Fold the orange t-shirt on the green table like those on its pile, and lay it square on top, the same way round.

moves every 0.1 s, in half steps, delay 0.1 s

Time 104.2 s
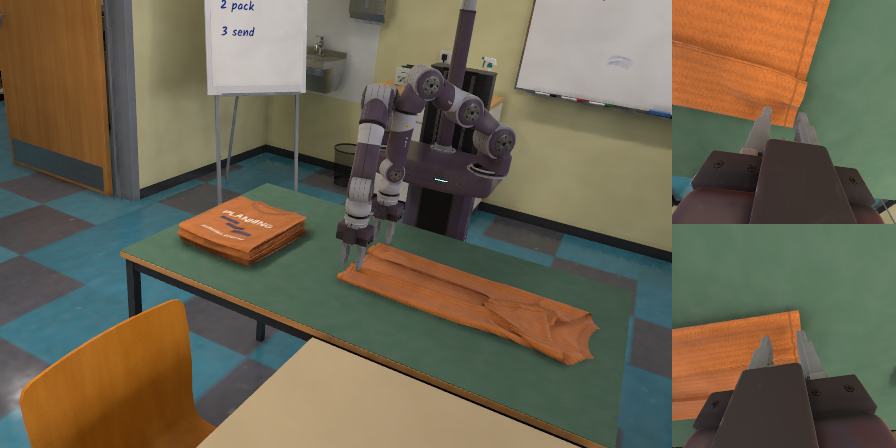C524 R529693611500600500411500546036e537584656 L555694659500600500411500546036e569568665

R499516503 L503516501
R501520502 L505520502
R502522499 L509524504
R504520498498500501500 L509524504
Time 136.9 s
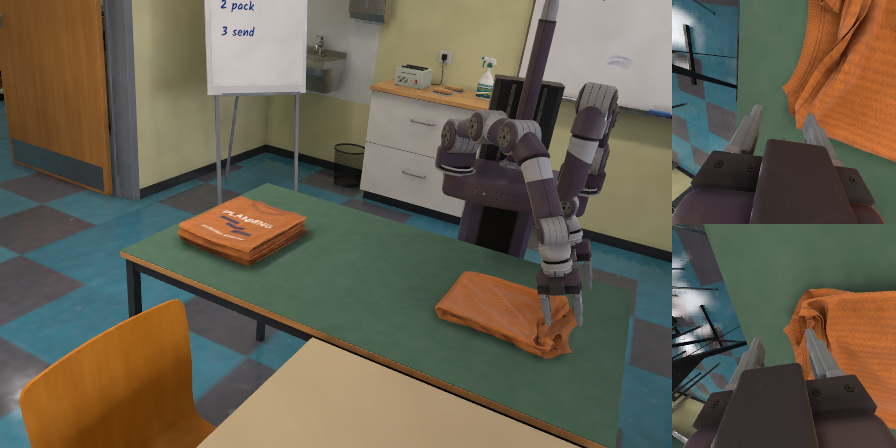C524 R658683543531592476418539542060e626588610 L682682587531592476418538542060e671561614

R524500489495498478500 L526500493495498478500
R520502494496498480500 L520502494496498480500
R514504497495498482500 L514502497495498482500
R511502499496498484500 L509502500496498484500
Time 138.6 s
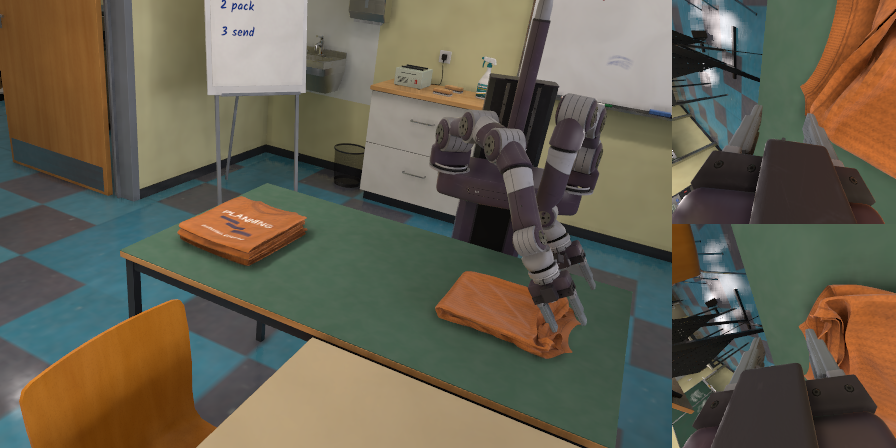C524 R656683544554580472429560537060e611594615 L680683589553580472429561536060e652569618

B484447499
B483442499
B482439499
B481437499
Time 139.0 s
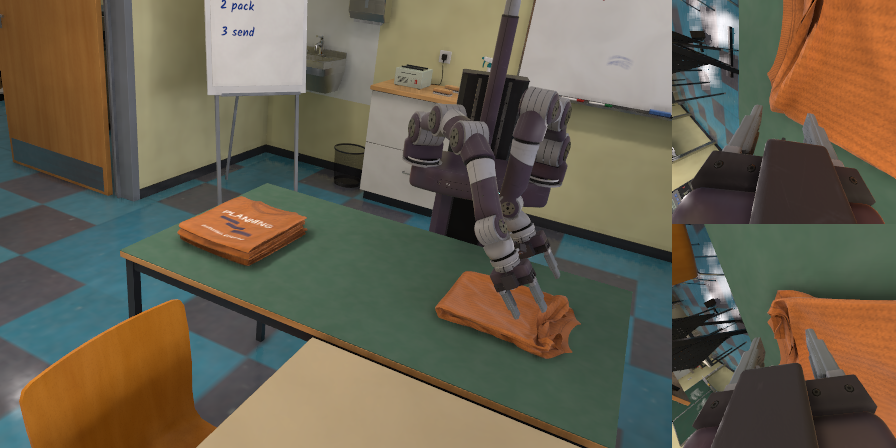C524 R633683555554580472429560537060e588594627 L658683601553580471429561537060e629569630

B481436499
B482438500
B483441500
B484446499
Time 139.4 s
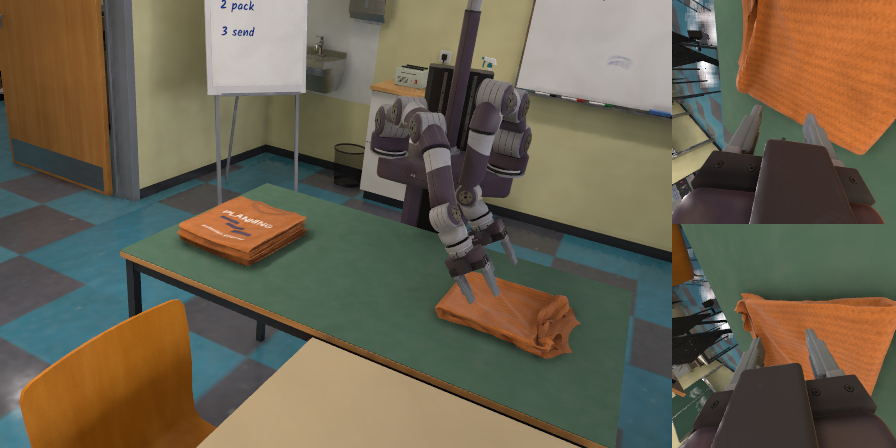C524 R610683568554579472430561537060e569594637 L635683613554579471430561537060e610569640

B485453499
B488460499
B491469499
B494478500
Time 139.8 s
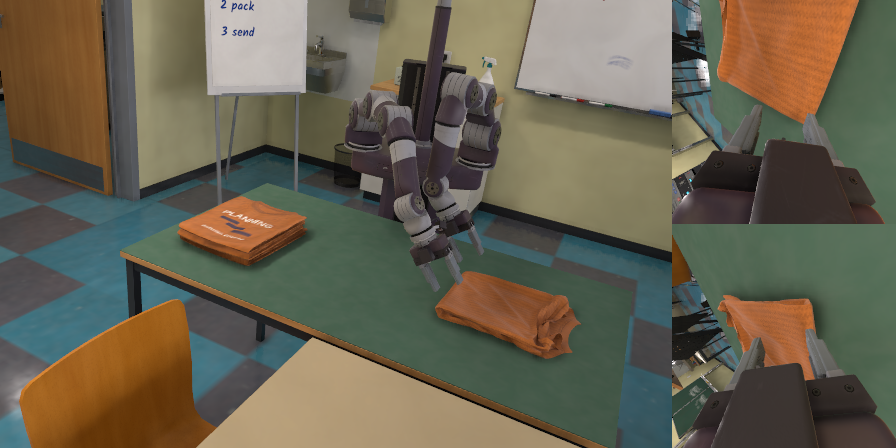C524 R589683579554579472430561537060e546594650 L613683625554579471430561537060e587569652

B496488500
hold
hold
hold
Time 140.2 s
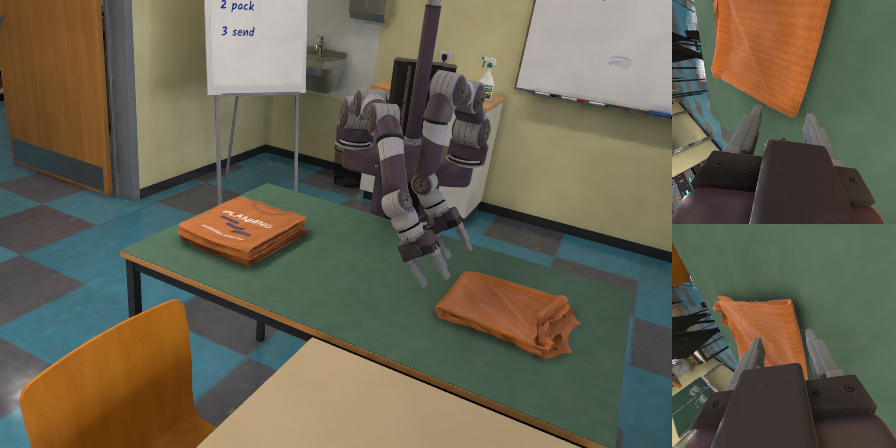C524 R585683581554579472430561537060e543595651 L609683627553579471430561537060e584569654

hold
hold
R501510502 L499512503
R505526502 L501528502
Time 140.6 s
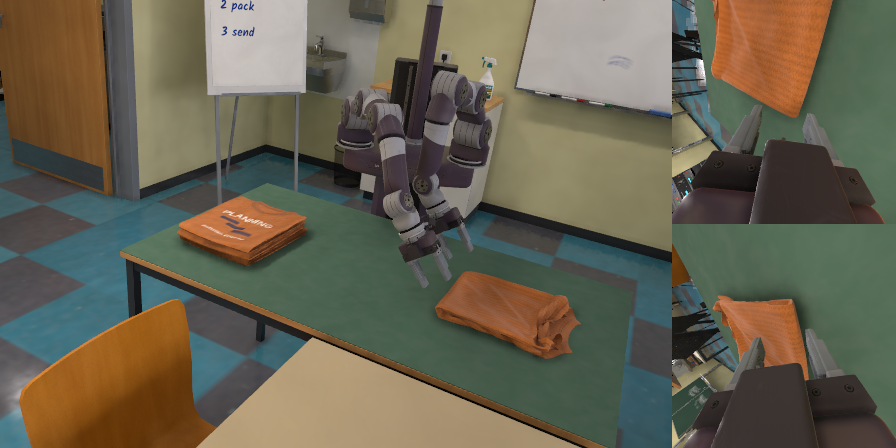C524 R585683581554580472430561537060e543594651 L609683626553579471430561537060e585569654

R506534499 L502536499
R508536498 L502536499
R511534499 L504534500
R510530497 L506532499500500500500
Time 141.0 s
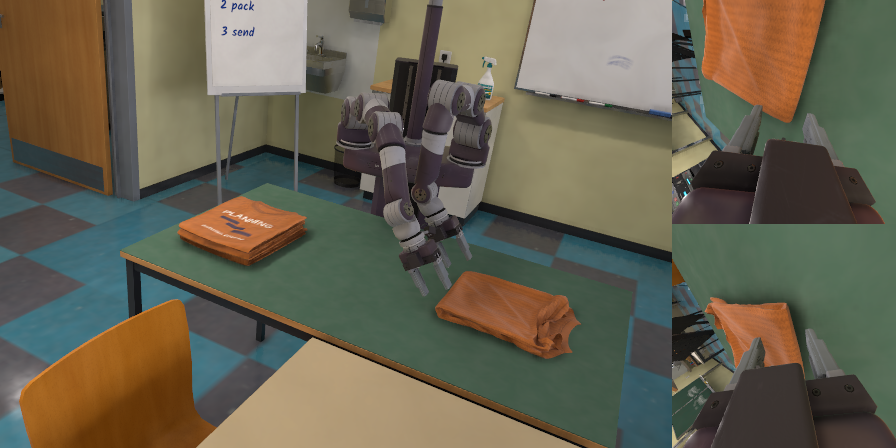C524 R587692581554580472430560537060e545603650 L610692626554579471430561537060e583578650

R512524496 L510526497
R513520495 L512520496
R515512494 L513512495
R515506494 L515506494
